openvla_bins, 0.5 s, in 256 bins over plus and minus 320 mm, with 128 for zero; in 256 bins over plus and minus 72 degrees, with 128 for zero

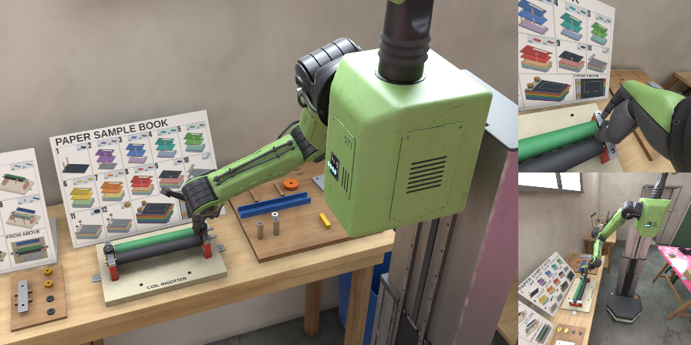R -150 128 1470, -23 73 65, 36 -56 75, 15, tips 13 22 124, 15 61 126, 7 45 63, -10 43 56. Base. Camera 1052, -1 -81 -58

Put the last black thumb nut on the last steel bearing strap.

129 129 126 130 69 63 138 128 117 128 128 138 128 128 128 132 128 127 131 128 128 128
